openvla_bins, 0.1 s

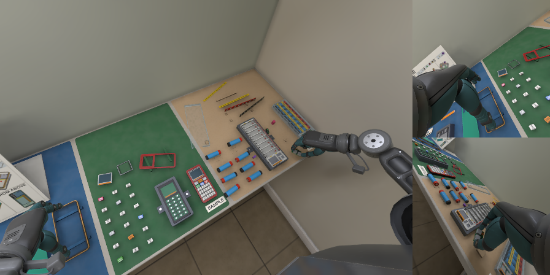R 354 53 702, -19 41 89, -84 -54 7, 15, tips 15 25 125, 15 67 126, 7 43 68, -10 41 61. L -354 222 444, -7 49 87, 51 77 -39, 96, tips 15 12 123, 21 -106 124, 4 -106 125, -13 -107 122. Base. Camera 1499, 7 -49 -87

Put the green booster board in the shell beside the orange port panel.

119 130 125 130 116 102 2 128 128 128 128 128 128 128 128 128 128 128 128 128 128 128 128 128 128 255 128 128 128 128 128 128 128 128 128 128 128 128 128 128 128
